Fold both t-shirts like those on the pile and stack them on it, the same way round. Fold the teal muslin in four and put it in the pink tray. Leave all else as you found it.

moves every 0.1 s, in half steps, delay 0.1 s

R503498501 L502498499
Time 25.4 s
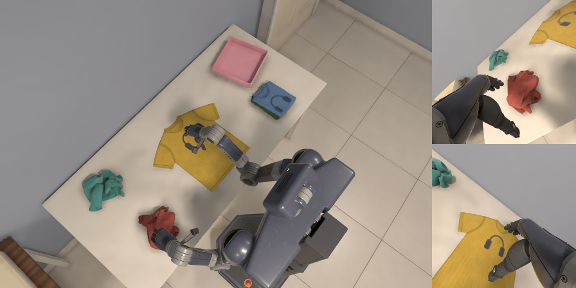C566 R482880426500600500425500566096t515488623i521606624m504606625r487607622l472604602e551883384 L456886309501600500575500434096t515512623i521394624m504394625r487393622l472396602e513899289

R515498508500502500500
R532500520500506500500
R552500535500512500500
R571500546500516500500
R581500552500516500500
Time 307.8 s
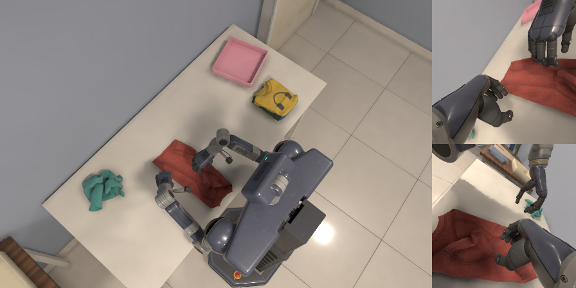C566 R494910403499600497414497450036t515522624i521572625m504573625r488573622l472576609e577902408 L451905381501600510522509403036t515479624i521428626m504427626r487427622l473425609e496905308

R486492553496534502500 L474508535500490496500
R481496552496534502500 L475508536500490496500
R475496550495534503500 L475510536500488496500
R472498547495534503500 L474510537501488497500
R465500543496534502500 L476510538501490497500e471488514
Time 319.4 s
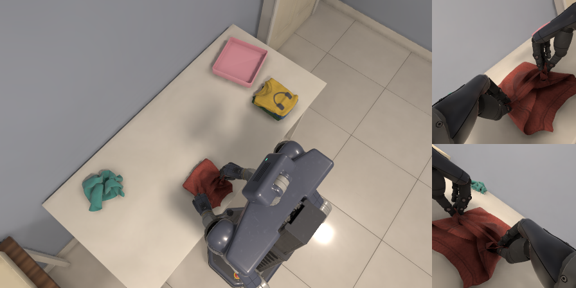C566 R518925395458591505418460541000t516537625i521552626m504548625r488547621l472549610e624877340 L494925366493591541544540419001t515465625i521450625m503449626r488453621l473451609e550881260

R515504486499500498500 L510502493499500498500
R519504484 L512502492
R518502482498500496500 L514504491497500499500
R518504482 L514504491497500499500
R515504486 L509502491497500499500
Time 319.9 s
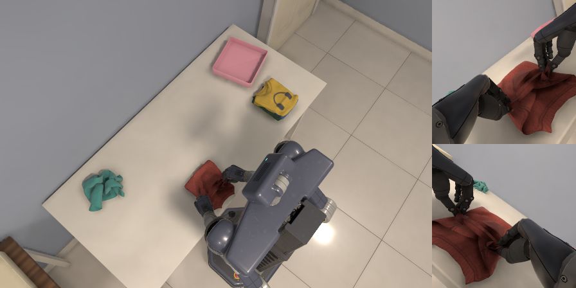C566 R522926391460591505417462541000t516537625i521552626m504548625r488547621l472549610e628872340 L496926364494591540544538419001t515466625i521450625m503449626r488453621l473451609e551878258

R511502490499498498500 L506502495
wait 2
L500500500
hold
R500500500
R502500499499500498500t500509497i499497498m500501499r499505501l500504500 L502498499497500499500t501488496i500503499m501501498r499495501l499496501
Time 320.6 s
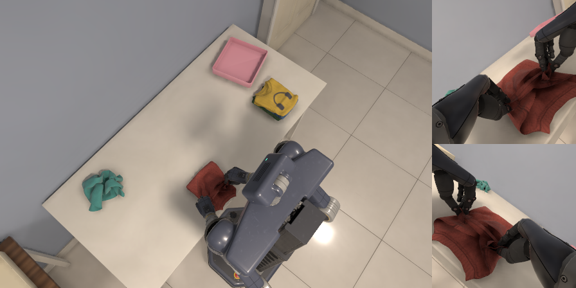C566 R524926389461592504417463541000t516537625i521552626m504548625r488547621l472549610e631869340 L498926363494592539544537418001t515466625i521450625m503449626r488453621l473451609e552876258

R502498499498500496500t499499499i500506500m500510500r499511501l499510500 L502496499496500497500t500498498i500493501m501493499r499489501l499491501
R501496497498502496500t499492499i500511499m500511500r500515501l499518501 L501496497496498497500t500505499i500486501m501489500r500485501l499484501
R503496496498500496500t499490500i500512500m501513500r501509499l500513500 L501496497496500497500t500506499i500485500m501488499r501490499l500489500
R503496496498500496500r501508499 L504496498496500497500t500506500i500489499r500492499l501491499
R502496499496500495500i500503500m500505500l501502499 L504496498496500497500i500495499m500497500r500495500
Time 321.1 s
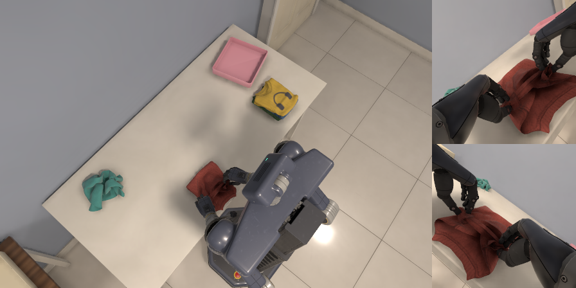C566 R525926388463593503416465541014t515532624i521561625m504560625r487560622l471565610e629868337 L498926362496593536545534418015t515469624i521440626m504438626r488439622l472437610e555876260

R502496499496500495500t500499500 L504498498495500498500t500501500
R502496499498500496500l501501500 L502498499495500498500
hold
L500498500
hold
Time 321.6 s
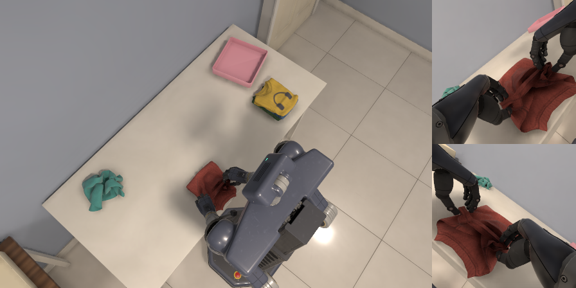C566 R526925388466594501415469542021t515529624i521564625m504565625r488565621l473567609e626867333 L499925362497594533546530416021t515472624i521435625m504435626r488435622l473433609e558876262

hold
R500500500
Re509502509
Re518504523
Re523506529
R500500500499500498500t500496500i500504500m500504500r500504500l500504500e519508526 Lt500503501i500497500m500496500r500496500l500496500
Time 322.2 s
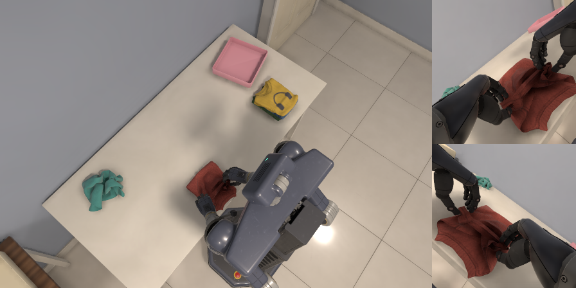C566 R526925388466594501415469542021t515529624i521564625m504565625r488565621l473567609e628868336 L499925362497594533546530416021t515472624i521435625m504435626r488435622l473433609e558875262

R498492501497500493500t500488500i500513500m500512500r500511500l500512500e498510505 L499492503494500496500t500512501i500488500m500488500r500490500l500488500
R495480503494500487500t500488500m500512500r500511500l500512500e471514481 L497480504488500493500t500512500i500488500m500488500r500490500l500488500e525512548
R492472506490500480500r500509500 L495472504480500487500r500492500
R489466510488500475500 L492466506475500485500l500497500
R482462522490500478500 L477464513479500488500r500498500
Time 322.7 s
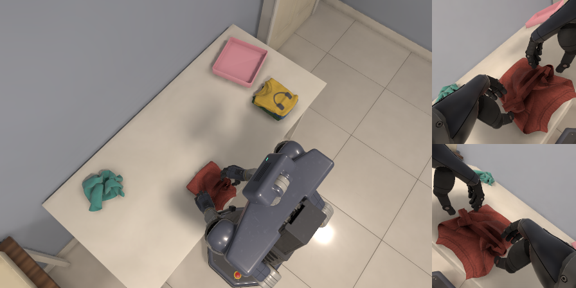C566 R525920388477597495412482544046t515516624i521577625m504577625r488577621l473580609e623872335 L499920362504597522547518414046t515484624i521423625m504423626r488423622l472421609e561879271

R471462536492500484500 L464464522485500492500
R461468543495500489500 L457468530490500494500
R454476547497498493500 L453476536493500495500
R451486546497498495500 L452486539494502496500
R449492547497500495500 L451492541495502498500
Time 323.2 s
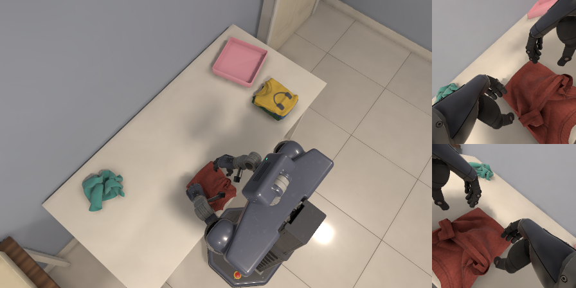C566 R516912399489599490410495544047t515516624i521577625m504578625r488578621l473580609e600895348 L488912369510599510548504413047t515484624i521422625m504422626r488422622l472420609e542899290

R447496546497500495500 L451496541496500497500
R447500546 L451500541
R448504545499500498500 L452504543499500498500
R449504542 L454506542497500499500
R458504533500500500500 L466504534
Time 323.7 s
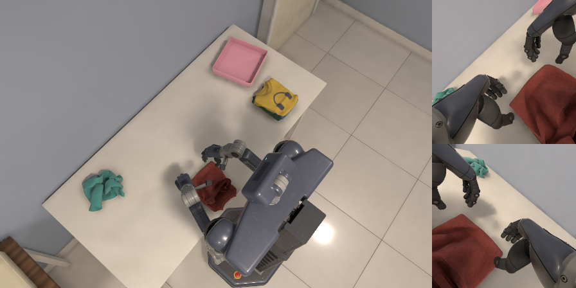C566 R501912412494599488410500544047t515516624i521577625m504578625r488578621l473580609e586906378 L475912381512599507548500412047t515484624i521422625m504422626r488422622l472420609e513906299

R471504523 L476504523
R487502511500500500500 L489502510
hold
L502498499500500500500
hold
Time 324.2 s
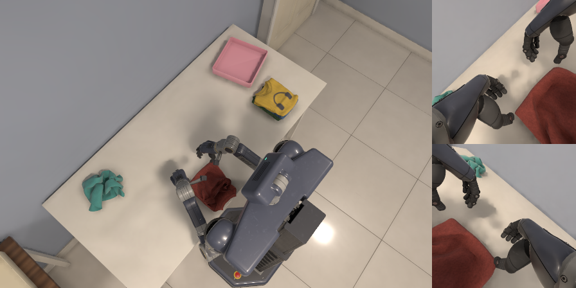C566 R496913417494599487410500544047t515516624i521577625m504578625r488578621l473580609e582906388 L470913386512599506548500412047t515484624i521422625m504422626r488422622l472420609e503906302

hold
R504512500499500498500 L505512502497500499500
R508524498497500495500 L511526504494500496500
R512536497495500489500 L517538503491500495500
R515546495494500487500 L519546502490500494500
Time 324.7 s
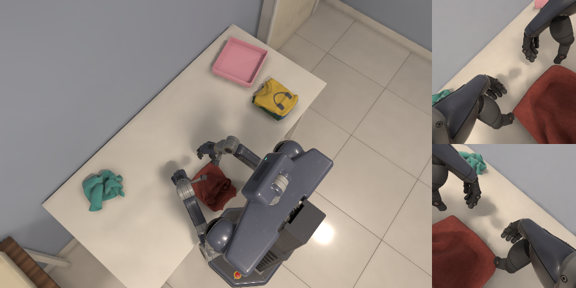C566 R497917416497599486410504544047t515516624i521577625m504578625r488578621l473580609e582906387 L471917387514599503548496412047t515484624i521422625m504422626r488422622l472420609e503906302

R515552495494500487500 L518552500488500493500
R513550494495500489500 L514550498488500494500
R508540494497500493500 L510538497494500496500
R506526495497500495500 L507526497496500497500
R505512497 L505514496
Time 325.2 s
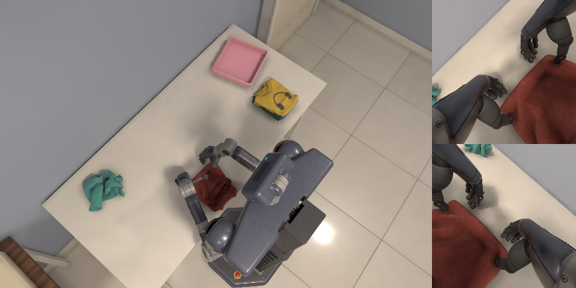C566 R500930415507598481411515543047t515516624i521577625m504578625r488578621l473580609e584906383 L475930386519598494547485413047t515484624i521422625m504422626r488422622l472420609e506906301

hold
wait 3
Rt500506500i500496500m500495500r500496500l500496500 Lt500495500i500505500m500505500r500505500l500504500
R501500497
Ri500496500m500495500r500496500l500496500 L502500499t500495500i500505500m500505500r500505500l500504500
R504502498t500504500i500496500m500495500r500496500l500496500 L504500498t500496500i500505500m500505500r500506500l500504500
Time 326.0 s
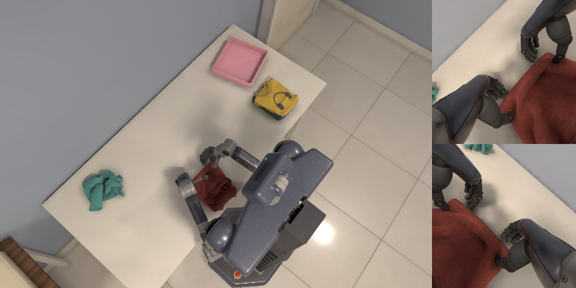C566 R501931415508598480411516543040t515520624i521574625m504574625r488575621l473577609e584906382 L475931386520598493547484413040t515481624i521426625m504426625r488426622l472423609e507906301

Ri500496500m500495500r500496500l500496500 L503502496t500496500i500505500m500505500r500506500l500504500
Rt500503500i500496500m500495500r500496500l500496500 Lt500496500i500505500m500505500r500506500l500504500
R501500497t500504500i500496500m500495500r500496500l500496500 Lt500496500i500505500m500505500r500506500l500505500
R501502497501500502500i500496500m500495500r500496500l500495500 L502500499t500496500i500505500m500505500r500506500l500505500
Rt500504500i500496500m500495500r500496500l500495500 L504502498t500495500i500505500m500506500r500506500l500505500
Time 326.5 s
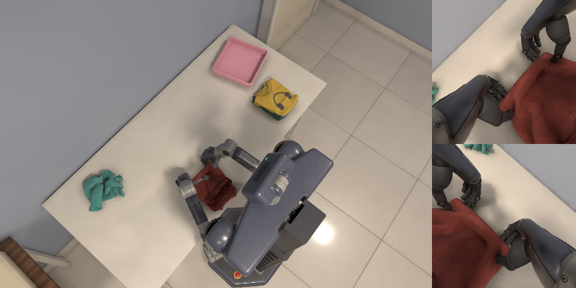C566 R501931415508598480411516543029t515524624i521568625m504566625r488569621l472571609e584906382 L476931385520598493547485413028t515476624i521433625m504434626r488435622l472429609e507906301

R504500498t500504500i500496500m500495500r500496500l500495500 Lt500495500i500506500m500506500r500506500l500506500
Rt500505500i500496500m500495500r500496500l500494500 Lt500494500i500506500m500506500r500506500l500506500
R501502497t500505500i500496500m500495500r500496500l500494500 L502502499t500494500i500506500m500506500r500506500l500506500
R501502497t500506500i500495500m500495500r500496500l500494500 Lt500493500i500506500m500506500r500506500l501506500
Rt500506500i500495500m500495500r500496500l500494500 L503502496t500492499i500507499m500506499r500506500l501506500
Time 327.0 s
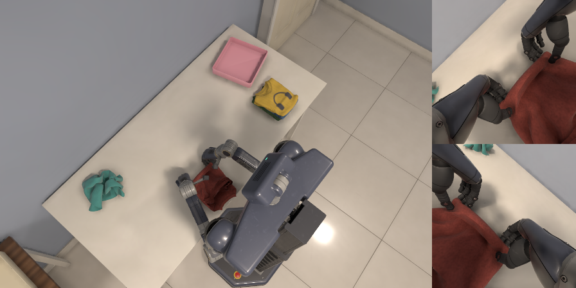C566 R501931414507598481411515544019t515527625i521563625m504559625r488563621l472562609e585906381 L476931385520598493547485413015t515472625i521441626m504443626r488444622l472438609e508906301

R502502499t500507500i500495500m500494500r500496500l500494500 L503504496501500502500t500496499i500507499m500507499r500506499l500506500
R502504499t500503499i500494500m500494499r500496500l500494500 Li500507499m500507499r500505499l500506500
R504504498501500502500i500494500m500493499r500496500l500494500 L504504498i500507499m500507499l500506500
Ri500493499m500493499r500496500l501495500 Lt499495499m500504499l500505500
R503506496i500492499m500493499r500496500 Lt500487497i499505498m500504498
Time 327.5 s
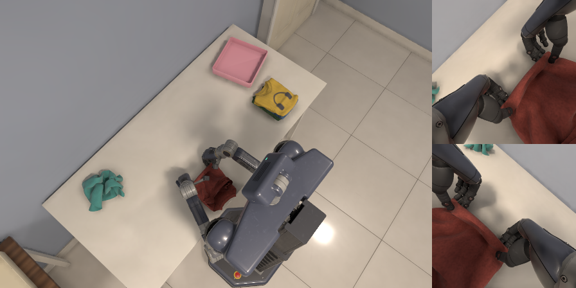C566 R501931414506598481411514543012t516528625i521557626m504553626r488557621l472552610e585906380 L476931385519598494548485413009t516472625i522448626m504449627r488453621l472448610e509906300

Ri499492499r500496500 L503504496t501479495i498508497m501506497
Ri499492498r500496500 Lt501475492i498509496m501507496
Rt500512498i499494498m501496498r500494500 L504504498
Rt501519495i499492496m501494497 Li500509496
Rt501524493i499489495m501493496
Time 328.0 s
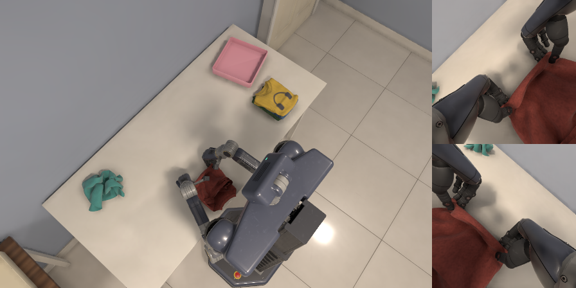C566 R501931414506598481411514544008t516527625i521551626m503549626r488550622l473549610e585906379 L476932385519598494548485413005t516470625i520452625m504449626r488453621l472451610e509906300

Lt501476493
Rt501524493 Lm501508497
hold
Ri498491496 Lt501475492
R504500498501500502500 L504498498503500501500i498509496m500509496
R504490498502500504500 L503488496505500502500
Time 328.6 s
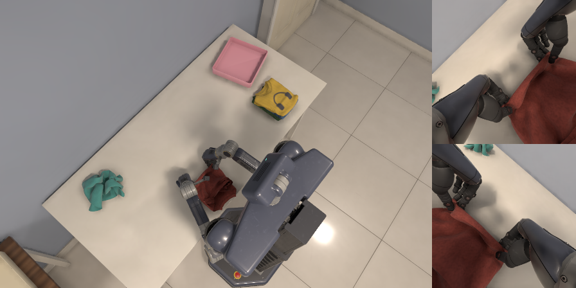C566 R501931414506598481411514543005t515528625i521548625m503548626r488547621l473549610e585906380 L476931385519598494548486413004t516470626i522452625m505449627r488453621l472451610e509906300

R504476498503500507500t502524493 L503476496509500505500
R504462498505500511500 L503462496510500506500t501475492
R504456498506500513500 L501454497512500506500
R504456498506500513500 L501454497512500507500
R502456499506500513500 L501456497512500507500
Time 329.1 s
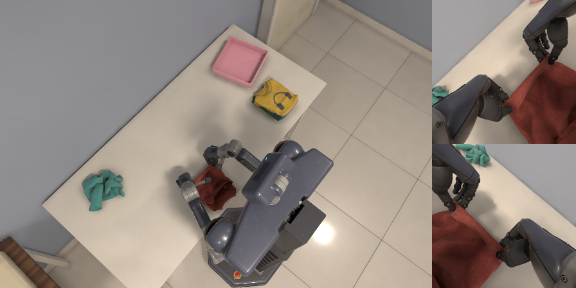C566 R502923414498599485410504544004t515529625i520548625m503548626r488547621l473549610e586906377 L476923385514599503548495412004t516468625i522449626m504450627r488453621l472451610e512906299

R500456500506500513500 L500456500512500507500
R500462500505500511500 L500462500510500506500
R502472499503500507500 L500474500506500504500
R502484499503500505500 L500484500505500502500
hold
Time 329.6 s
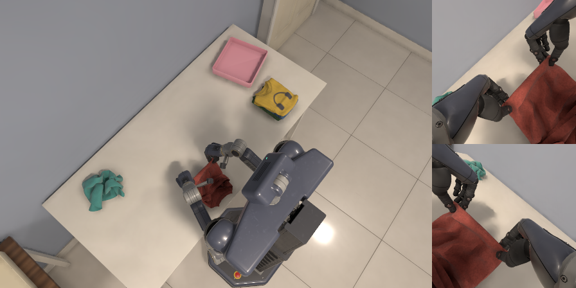C566 R501913414488599490410494544004t515529625i520548625m503549626r488547621l473549610e587906376 L476913385509599512548506413004t516468625i522449626m504449627r488453621l472451610e513906299

hold
L501500497
hold
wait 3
R500482500502500504500 L498482501503500501500
R497464504503500505500 L495464504506500504500
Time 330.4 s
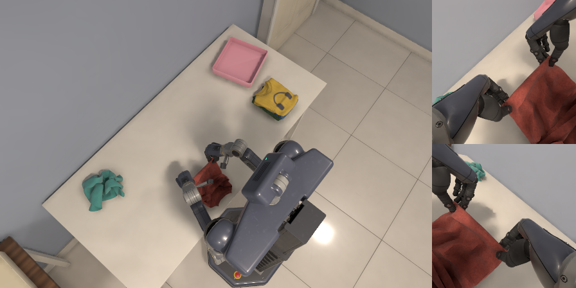C566 R501912414487599490410493544004t515529625i520548625m503549626r488547621l473549610e587906375 L476913385509599513548507413004t516468625i522449626m504449627r488453621l472451610e514906299

R493448508504500509500 L492448506509500505500
R489436510506500513500 L491436509510500506500
R487432511506500513500 L487432511511500508500e439496516
R486430513506500513500 L486432511512500507500
R485432514506500513500e474494570 L484432512512500506500
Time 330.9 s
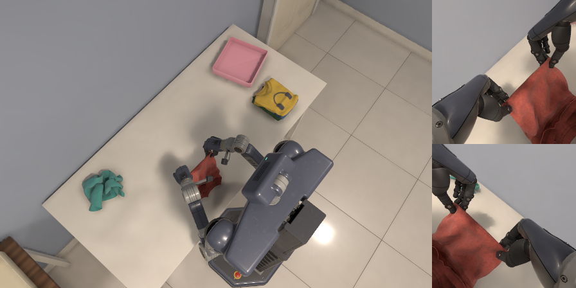C566 R498897417478597496412482543004t515529625i520548625m503549626r488547621l473549610e583907385 L473897388503598522548518414004t516468625i522449626m504449627r488453621l472451610e503906302

R485432514506500513500e475488572 L483432515512502506500
R484434517505500511500 L481434516512502506500
R481434516503500512500 L481434516512500506500
R479436517503500510500 L479436517510500506500
R478436519504500509500 L477436518510500506500
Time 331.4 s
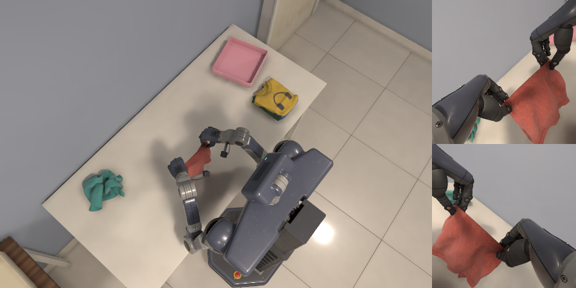C566 R492878422467595500414470542004t515529625i520548625m503549626r488547621l473549610e575903404 L467878394498595532546529416004t516468625i522449626m504449628r488453621l472451610e485901309

R476436520505500511500 L476438518509500505500
R475438521505500511500 L475438521511500504500
R474440524504500509500 L473438522512500506500
R474442524504500509500 L473442522510500506500
R480454519504500509500 L477456518506500504500
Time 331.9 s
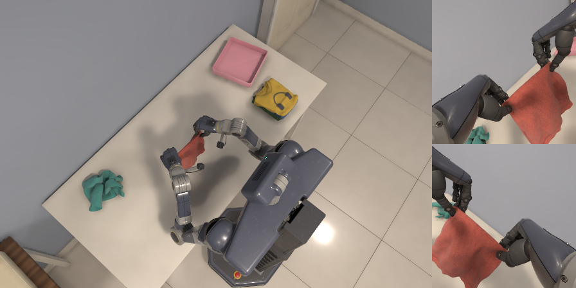C566 R485861429460591504417462541004t515530625i520548625m503549626r488547621l473549610e564894421 L459861400494591540544539419004t516468625i522448626m504449628r488453621l472451610e471892318

R486470511 L486470511505500502500
R494484505502500504500 L494482505
hold
R504498498
hold
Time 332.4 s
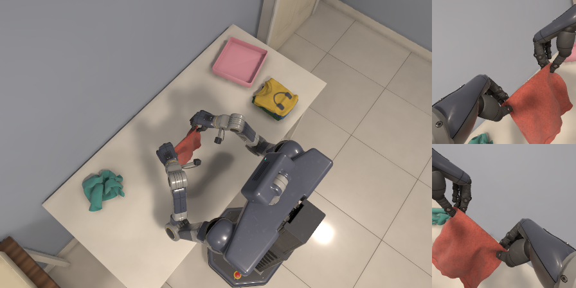C566 R482855432457590506419458540004t515530625i520548625m503549626r488547621l473549610e560889425 L456855403493590543544542420004t516467625i522448626m504449628r488453621l472451610e466888322

hold
hold
L503500496
hold
L503498496
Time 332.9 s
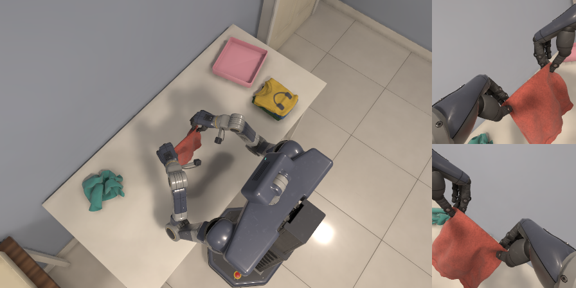C566 R482855432456590506419458540004t515530625i520548625m503549626r488547621l473549610e561889425 L456856403493590543544542420004t516467625i522448626m504449628r488453621l472451610e466888321

hold
L501498497
hold
hold
hold
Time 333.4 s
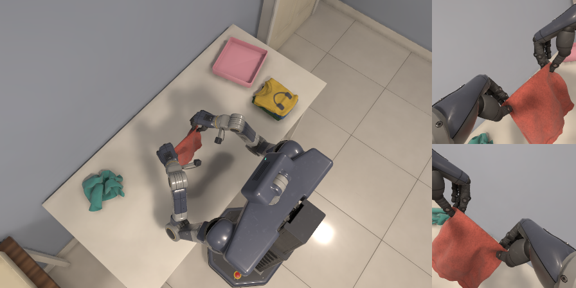C566 R482855432456590506419458540004t515530625i520548625m503549626r488547621l473549610e561889425 L456856403493590543544542420004t516467625i522448626m504449628r488453621l472451610e466888321

hold
hold
hold
hold
hold
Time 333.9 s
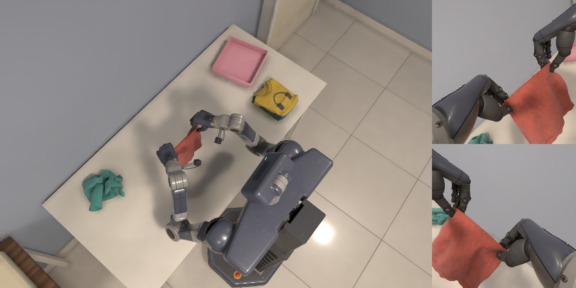C566 R482855432456590506419458540004t515530625i520548625m503549626r488547621l473549610e561889425 L456856403493590543544542420004t516467625i522448626m504449628r488453621l472451610e466888321

hold
hold
hold
hold
B500499500
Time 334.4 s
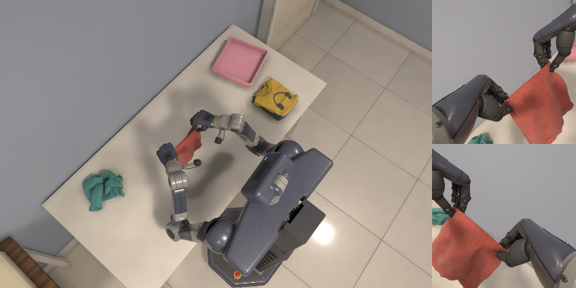C566 R482855432456590506419458540004t515530625i520548625m503549626r488547621l473549610e561889425 L456856403493590543544542420004t516467625i522448626m504449628r488453621l472451610e466888321

B500495500
B500488500
B499481500
B499474500
B499468500
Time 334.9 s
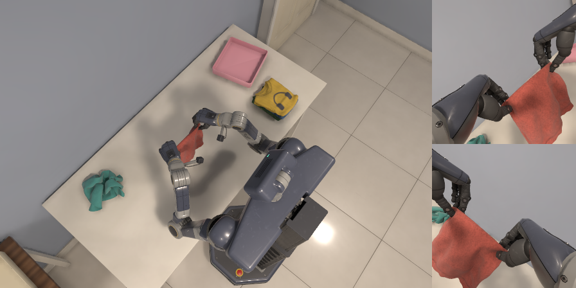C566 R485856436457590506418458540004t515530625i520548625m503549626r488547621l473549610e564889429 L460856407493590543544542420004t516467625i522448626m504449628r488453621l472451610e470888325

B499462500
B498457500
B498451500
B498446500
B498442500
